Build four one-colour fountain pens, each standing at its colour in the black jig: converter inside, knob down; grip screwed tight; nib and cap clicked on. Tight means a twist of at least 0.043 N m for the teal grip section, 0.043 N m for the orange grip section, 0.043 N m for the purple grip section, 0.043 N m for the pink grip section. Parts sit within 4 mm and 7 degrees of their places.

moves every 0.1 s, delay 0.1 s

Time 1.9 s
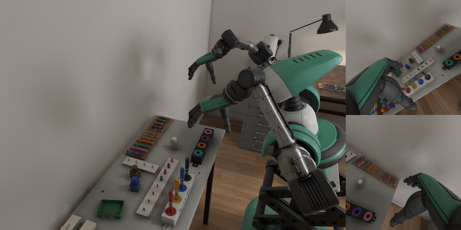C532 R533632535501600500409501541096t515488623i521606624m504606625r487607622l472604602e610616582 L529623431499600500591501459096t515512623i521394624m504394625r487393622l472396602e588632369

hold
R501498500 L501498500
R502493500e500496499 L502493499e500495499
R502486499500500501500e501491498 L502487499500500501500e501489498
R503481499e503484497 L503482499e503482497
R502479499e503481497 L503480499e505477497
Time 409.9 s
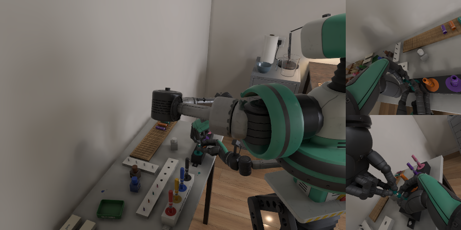C532 R529691485405521522522500597007t515535624i525557625m506557625r490543556l478542551e650664444 L528680486500600500600500507000t516461623i525444625m506448624r490457556l478458551e494606434

Ri496485494m499487494 L500500500
hold
hold
L500501500
L500502500500503500500
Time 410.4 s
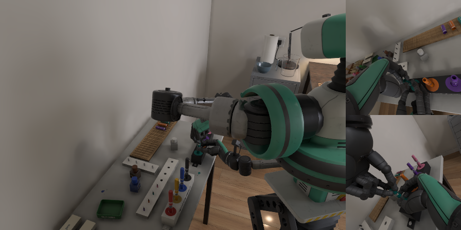C532 R529691485405521522522500597007t515535624i524557625m505557625r490543556l478542551e650664444 L528680486500600500600500507000t516461623i525444625m506448624r490457556l478458551e494607434

L500502499500515500500
L499500499500530500500e489491483
L499500498500546500500
L498501499501556499500e479485456
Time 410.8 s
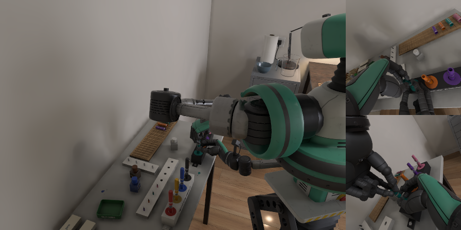C532 R529691485405521522522500597007t515535624i524557625m505557625r490543556l478542551e650664444 L528681486500600499599500486000t515461623i525444625m506449623r490457556l478458551e492605431

L498501499501561499500
L499500499501562499500i497509497m500503499
L499500499501560499500
L498500500501556499500
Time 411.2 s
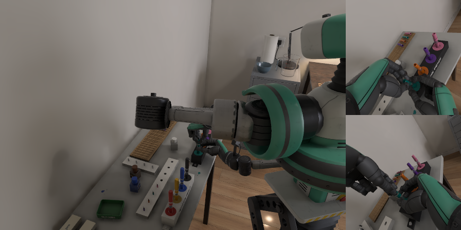C532 R529691485405521522522500597007t515535624i524558626m505558625r490543556l478542551e650665444 L527681486500600499557499418000t515461623i525444625m506449623r490457556l478458551e483600411

L498500501501549499500
L498501501501541499500e499493482
Rt503528488 L499500501501535499500
L499500502500533499500
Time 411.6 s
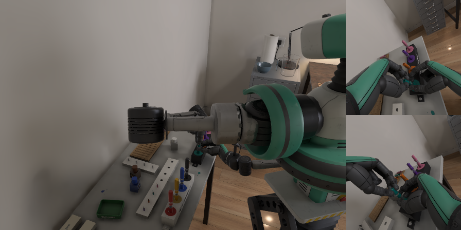C532 R529691485405521522522500597007t515535624i524557626m505558625r490543556l478542551e650665444 L527681486499600499489499401000t515461623i524444625m506449624r490457556l478458551e481598397

L498501502500533499500
L498500502500532499500
L498500502501532499500e501505510
L499500502500533499500
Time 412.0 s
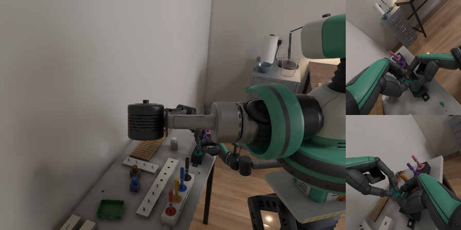C532 R529691485405521522522500597007t515535624i524558626m505558625r490543556l478542551e650665444 L527681486499600499446499416000t515461623i524444625m506449624r490457556l478458551e481597398

L500500501500539499500
L501500502500545499500
L501500503500551499500i497511496
Rt502527488i497484493 L501500503500556499500
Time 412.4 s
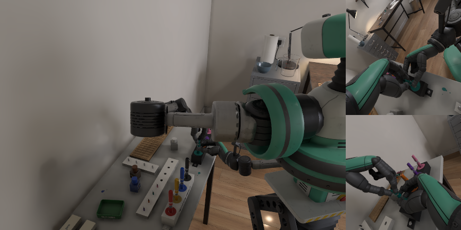C532 R529691485405521522522500597007t515535624i524558626m505558625r490543556l478542551e650664444 L526681486499600500410499456000t516461623i525444625m506449624r490457556l478458551e482599406

L501500502500561499500
L502500502500563499500e519506553
L502500502500563500500
L502500502500563500500e525500548
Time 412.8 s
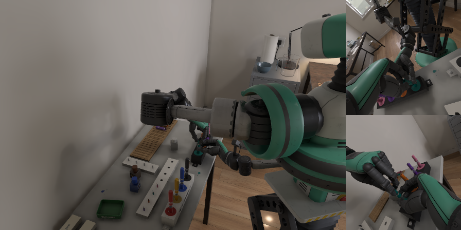C532 R529691485405521522522500597007t515535624i523558626m505558625r490543556l478542551e650664444 L527681487500600501407500537000t516461623i524444626m506449624r490457556l478458551e488602425

L502500501500563500500
L502500500500562501500e523496534
L502501500499557501500
L502500500499548501500
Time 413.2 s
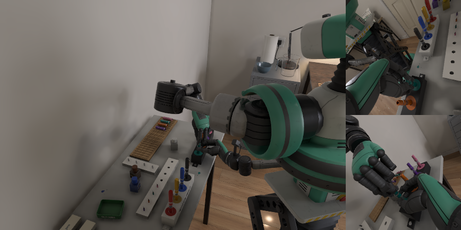C532 R529691485405521522522500597007t515535624i523557625m505558625r490543556l478542551e650665444 L527681487501600501470499595000t516461623i524444626m505449624r490457556l478458551e498602441

L501500500499533500500e508495510
L501500500500516500500
hold
hold
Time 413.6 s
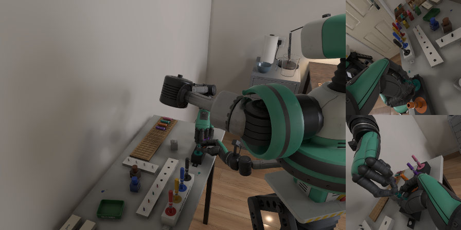C532 R529691485405521522522500597007t515535624i523557625m505558625r490543556l478542551e650665444 L528681487501600500519500598000t515461623i524444626m505449624r490457556l478458551e502600445

hold
L500501500t500494498i498506498m500501500
L500501500500499500500t500501500i500501500m500501500
Li500499500m500499500
L500501500500496500500t500501500i500498500m500498500
L499500500500484500500t500502500i500498500m500497500
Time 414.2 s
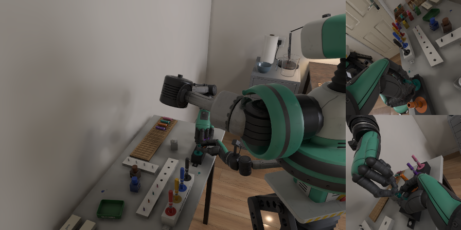C532 R529691485405521522522500597007t515535624i523557625m505558625r490543556l478542551e650665444 L528681487500600500518500598003t516462623i525442626m505448624r490457556l478458551e502600445

L499500501500470501500t500503500i500498500m500497500
L499500501500454501500t500507500i499494499m500489500r500502504l500502503e490505487
L498500500500444500500t500506501i499494499m501488501r500501503l500501503
L498499500500439500500m501490501r500502507l501502505e479502469
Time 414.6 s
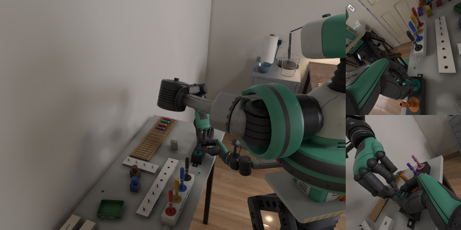C532 R529691485405521522522500597007t514535624i523557625m505558625r490543556l478542551e650665444 L528681487499600500469500595013t515467623i524437625m505440624r490458558l478459552e499602442

L498500499500438500500i500499500m501497501r500500504
L498499499500438500500t500501500i500501500m500501500r500500504l500500503
L498499499500438500500m500502500r500500502l500500503e477496450
L499499499500437500500r500500502l500500502
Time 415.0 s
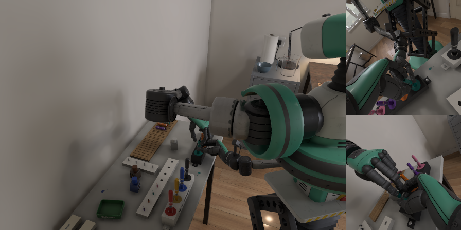C532 R529691485405521522522500598007t514535624i523557625m505558625r490543556l478542551e650664444 L527681487499600499407499537020t515470624i524435625m506435625r490459563l478460557e490603428

L500499499500438500500
L500499498501443500500r500500501l501500501
L500499498501449500500r500501501e494493460
L501499498501454500500
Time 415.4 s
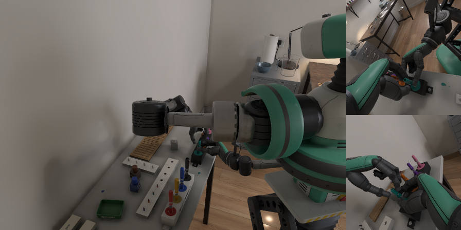C532 R529691485405521522522500598007t515535624i523557625m505558625r490543556l478542551e650665444 L526682487499600499410499456020t515470624i524436625m506436625r490459565l478460559e483601408

L502499499501460500500r500501501l500501501
L502500498500465500500
L501499499500467500500
L501500499500466500500
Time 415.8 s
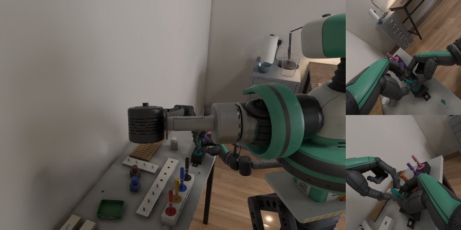C532 R529691485405521522522500597007t514535624i523557625m505558625r490543556l478542551e650664444 L527681486500600499447499415020t515470624i524436625m506436625r490460566l478461560e481599397

L501500500500465500500
L500500500500465500500
L500499500500463501500
L501499500500457501500
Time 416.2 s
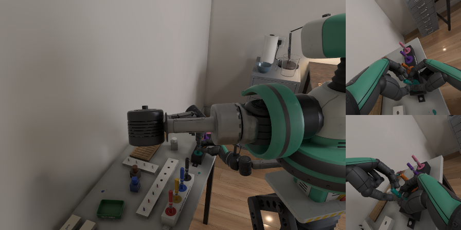C532 R529691485405521522522500597007t514535624i523557625m505558625r490543556l478542551e650664444 L527681486500600499493499400020t515470624i524436625m506436625r490460566l478461560e482600396

L501499501500450501500
L501500501500444501500e506509549
L501501501499440501500
L501500502499438502500
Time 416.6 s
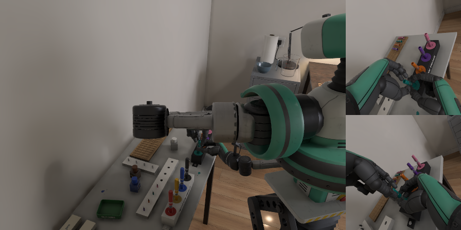C532 R529691485405521522522500597007t514535624i523557625m505558625r490543556l478542551e650664444 L528681486501600500561500421020t515470624i524436625m506436625r490460566l478461560e483603407

Rt501527488i497483493m501487494 L501500501499438501500e522516556
L502500500499445501500
L501500500498455501500
Ri497484493m499489496 L501500500498473501500
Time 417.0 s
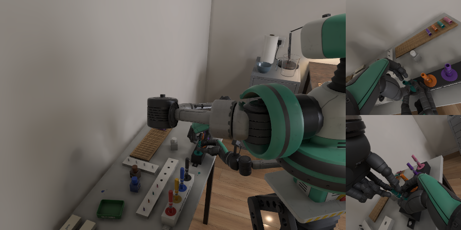C532 R529691485405521522522500597007t514535624i524557625m507557625r490543556l478542551e650665444 L528681486500600501600500490020t515470624i524436625m506436625r490460566l478461560e491609428

L501500500499489500500
hold
L500500499
L500500500499500500500t500499500i500501500m500501500
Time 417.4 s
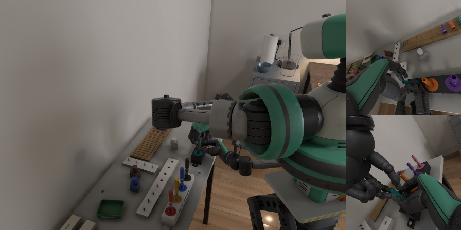C532 R529691485405521522522500597007t514535624i524557625m507558626r490543556l478542551e650665444 L528681486500600500600500507020t515470624i524436625m506436625r490460566l478461560e494612432

L501500500t500496500i500504500m500504500
L502499500500501500500m500504500
Rt503528488m499488494 L501499499t500496500i500504500m500505500
L500499499500501500500t499497500i500504500m500505500
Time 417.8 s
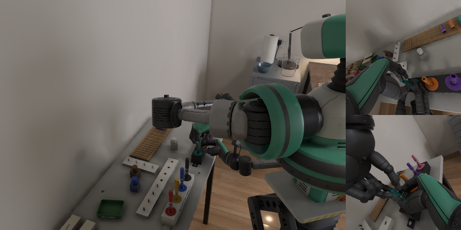C532 R529691485405521522522500597007t514535624i524557625m507558626r490543556l478542551e650665444 L529681486500600500600500506013t516467624i524439625m506439625r490460566l478461560e494612433

L500500500500501500500t499497500i500504500m500505500
L500500500500502500500t500497500i500505500m500502500
L500500500500512500500t500496500i500505500m500499500
L500500499500526500500t500499500i499500500m500501500e491489487
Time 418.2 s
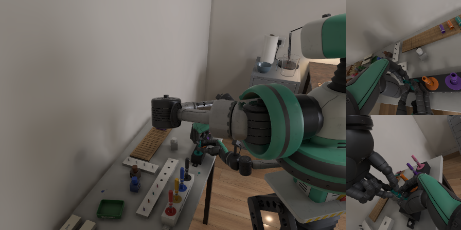C532 R529691485405521522522500597007t514535624i524557625m507557626r490543556l478542551e650665444 L528681486500600500600500503006t515464624i524443626m506443626r490460566l478461560e494612432

L499500499500541499500t501495498i499502498m500505498r500500499l501500499
L499500499500552499500t501490496i498505497m500508497r500500497l501500497
L499500499501557499500t501484494i498509497m499508496
L499499499501559499500r500500497l501500497e483484445
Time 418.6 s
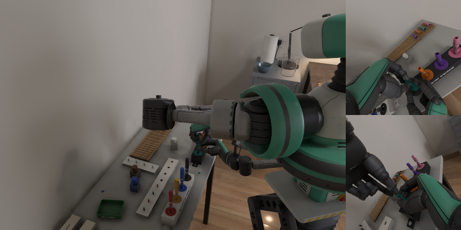C532 R529691485405521522522500597007t514535624i524557625m507557626r490543556l478542551e650664444 L528681486500600499584499445004t516463624i524444625m506445625r490460564l479461558e488607423

L499499500501559499500r500500497l501499497
L499499500501559499500t500486495
L499499501501552499500r500500497l500500498
L499499501501544498500t499486495r500499497l500500498
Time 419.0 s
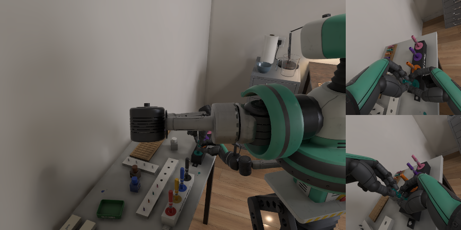C532 R529691485405521522522500598007t514535624i524557625m507557626r490543556l478542551e650665444 L528681486499600499516499401002t516462624i523444625m505445625r490460561l479460555e482602402

L499499501501539498500
L499499501501536499500
L499499502501534499500r500499498l500499498
Rt504528488 L499499502501534500500
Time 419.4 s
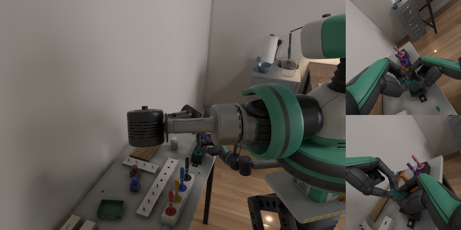C532 R529691485405521522522500597007t515535624i524557625m507557626r490543556l478542551e650665444 L527681486500600499462499407002t516462624i523444625m505445625r490459558l479460553e481600395

L499499502501535500500e500496515
L499499501500537500500t499486495r499499499l500499499
L500499502500540499500e501506521
L501500502500544499500
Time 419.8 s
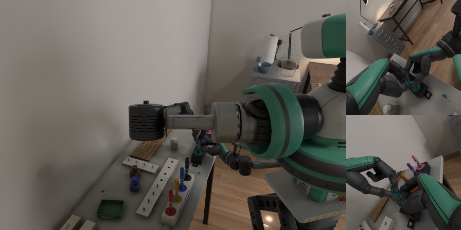C532 R529691485405521522522500597007t516535624i524557625m507557626r490543556l478542551e650664444 L527681486499600500422499437002t516462624i523444625m505446624r490458556l478459551e482599400

L501500501500550499500
L501499502500556500500
L502500501500560500500t498487495m501505498r500499499
L503499501500561500500
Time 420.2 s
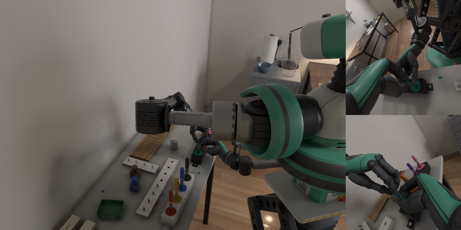C532 R529691485405521522523500597007t516535624i524557626m507557626r490543556l478542551e650665444 L527681487500600500400500504002t516462624i523444625m505446624r490458556l478459551e484603414

L503500501499560500500e522504550
L502500500499560500500
L502499500499560500500e524495542
L502500500500557501500
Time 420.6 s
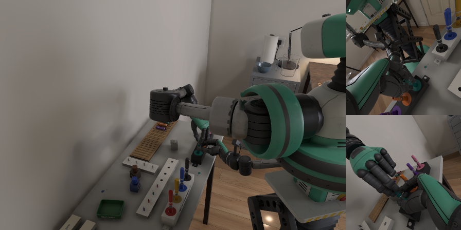C532 R529691485405521522523500597007t516535624i524557625m507557626r490543556l478542551e650664444 L528681487501600500437500577003t515462624i524444625m507445625r490457556l478459551e493605432

L502499500500549501500
L501499500499537501500e512496516
L501500499499521501500
Lt499486494i498510496m499507497
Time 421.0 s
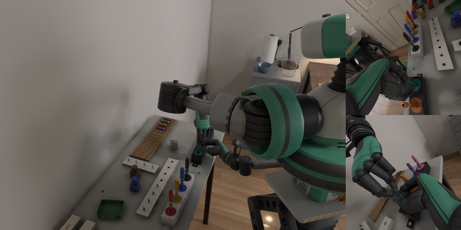C532 R529691485405521522522500597007t516535624i524557625m507558626r490543556l478542551e650664444 L528681487501600500493500600003t514462624i524444625m507445625r490457556l478459551e499604442

hold
hold
Lt500491497i499506498m500505498
L500499500500499501500t500498500i500501500m500501500
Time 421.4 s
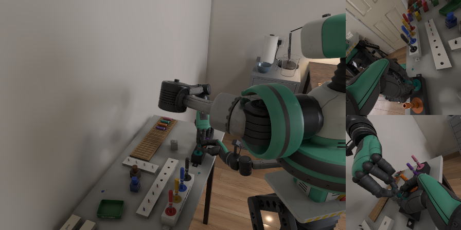C532 R529691485405521522522500597007t516535624i524557625m507558626r490543556l478542551e650664444 L528681487501600500496500600002t514461623i524444625m506445625r490457556l478459551e500603443

Lt501501500i500499500m500499500
L500499500500497501500t500501500i499498500m500499500
L500500500500485501500t500502500i499498500m500498500
L499500500500471501500t500502500i499497500m500498500
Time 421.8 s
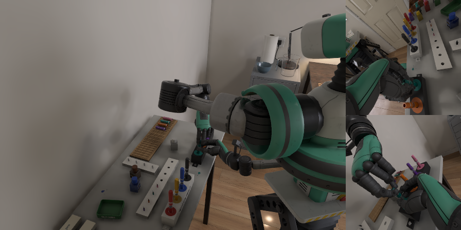C532 R529691485405521522522500597007t516535624i524557625m507558626r490543556l478542551e650664444 L528681487500600500492500600006t514463624i524442626m506443626r490457556l478459551e500603443

L498500500500457500500t500506500i500494499m500492499r500501502l500501501e487502482
L498500500500447500500i500494499m500493499r500502506l501502505
L498499500500442500500m500495500r500501504l500501504
L498499498499441500500t501502501i500499501r500502504l500501503e477499458
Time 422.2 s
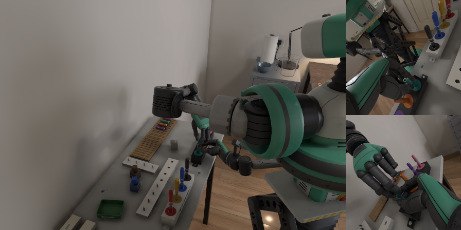C532 R529691485405521522522500598007t516535624i524557625m507558626r490543556l478542551e650664444 L528681487500600500434500575018t514469624i524436625m506436625r490459559l478460554e495604436

L499499498500440500500r500501505l501501504
L499500498500440500500i500501500l501501504
L499499498500441500500t500501500r500499503e485493449
L499499498500442500500r500500502
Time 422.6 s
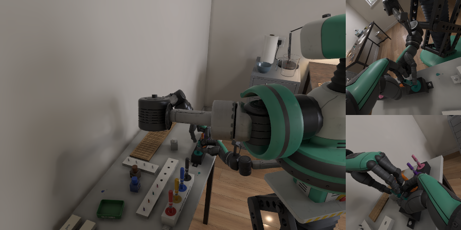C532 R529691485405521522522500598007t515535624i524557625m507558626r490543556l478542551e650665444 L527681487500600499400500500020t515470625i524436625m506435625r490460565l479461558e486604418

L500499498500448500500l500500501
L501500497500455500500r500500501
L501500498500459501500
L502500499500462501500
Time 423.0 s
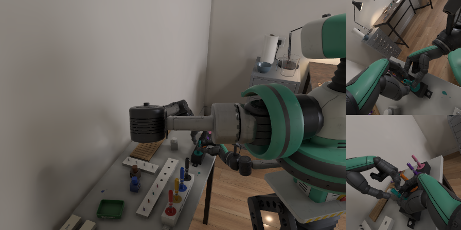C532 R529691485405521522522500598007t515535624i524557625m507558626r490543556l478542551e650665444 L527681486500600499425499434021t515471624i524436625m506435625r490460566l478461559e482601401

L502499499501465500500
L501499499500466500500
L501500499500465500500
L501500500500463500500
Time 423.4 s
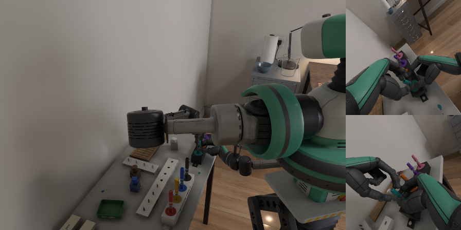C532 R529691485405521522522500597007t515535624i524557625m507558626r490543556l478542551e650665444 L527681486500600499466499406021t515471624i524436625m506435625r490460566l478461559e482600395

L500500500500462501500
L501500500500457501500
L501500500500449501500e502508534
L501500501500443501500
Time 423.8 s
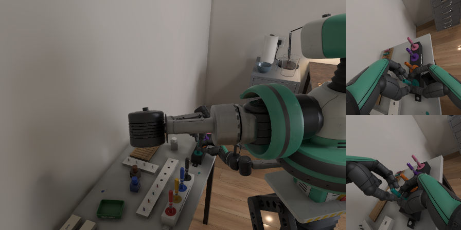C532 R529691485405521522522500597007t515535624i524557625m507558626r490543556l478542551e650665444 L528681485501600499522499403021t515471624i524436625m506435625r490460566l478461559e482603398

L500499502499440502500
L501500501499440501500
L501500501499440501500e521517554
L501500500498445501500
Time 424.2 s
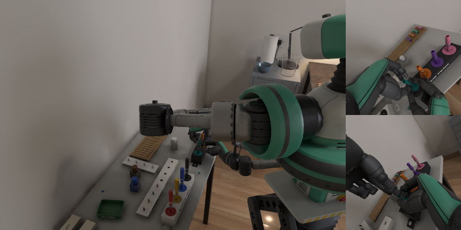C532 R529691485405521522522500597007t515535624i524557625m507558626r490543556l478542551e650665444 L528681486501600501587499451021t515471624i524436625m506435625r490460566l478461559e486608417

L502499500498455501500
L501500500498469501500
L501500500499485501500
hold
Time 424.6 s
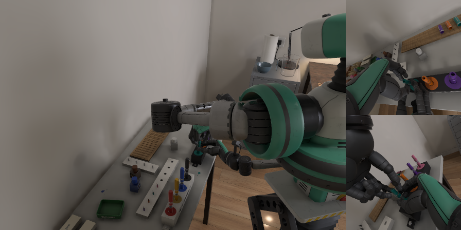C532 R529691485405521522522500597007t515535624i524557625m507558626r490543556l478542551e650664444 L528681486500600500600500506021t515471624i524436625m506435625r490460566l478461559e494614431

hold
hold
Lt500495500i500504500m500505500
L500500501
L500500501500501500500t500495500i500504500m500505500
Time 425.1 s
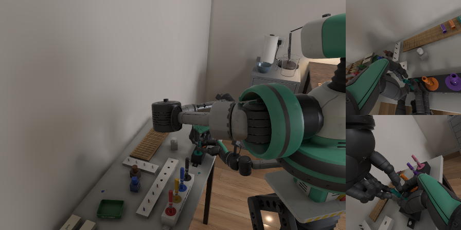C532 R529691485405521522522500597007t515535624i524557625m507558626r490543556l478542551e650664444 L529681486500600500600500507016t515469624i524438625m506438626r490460566l478461559e494615431

L500500500500502500500t500495500i500504500m500505500
Lt500496500i500504500m500505500
L500499500500503500500t500496500i500505500m500506500
L500500500500514499500t500495500i500499500m500500499
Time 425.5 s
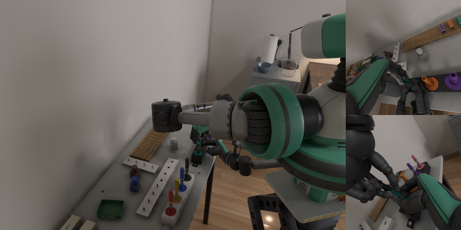C532 R529691485405521522522500597007t515535624i524557625m507558626r490543556l478542551e650664444 L529681486500600500600500505006t515464625i524442625m506443626r490460566l478461559e494615431

L499500500500529499500t501496498i499502499m500503498e488488484
L499500498500543499500t501490496i499504498m500506497r500500498l501499498
L498499498501552500500t501485494i498509497m499509496r500500497
L499499499501557499500t501484494i498509497r500500497l501499497
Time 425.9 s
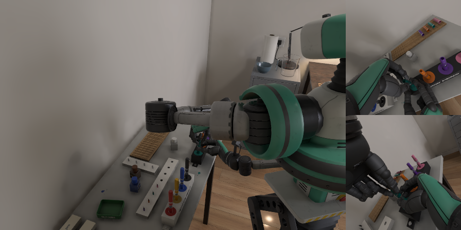C532 R529691485405521522522500597007t516535624i524557625m507558626r490543556l478542551e650665444 L528681486500600499592499460004t516462624i524442625m506444625r490460565l479461558e490611425

L499499499501558499500r500500497e484481446
L499499500501559499500t500485494r500500497l500500498
L499499500501557499500m500505498r500500497l500500498
L499499501501551499500r500500497l500500498
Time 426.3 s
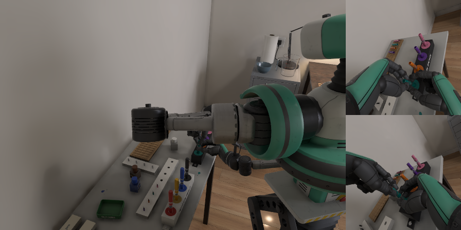C532 R529691485405521522522500597007t516535624i524557625m507558626r490543556l478542551e650665444 L528681486500600499532499405001t516461624i524443625m505446624r490460562l479460556e482604405

L499499501501544499500
L499499502501539498500t499486495i498509497r500499497l500499498
L499499502500537499500
L499499502501535499500
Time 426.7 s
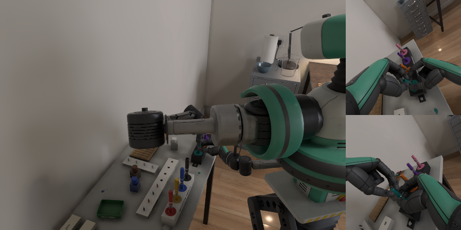C532 R529691485405521522522500597007t516535624i524557626m507558626r490543556l478542551e650665444 L527681486500600499471499404002t516461624i523443625m505446625r490459558l478460553e482601395

L499499502501535499500r500499498l500499498
L499500501501536499500e500498515
L499500502500538500500
L500499502500540500500t499485494r499498499
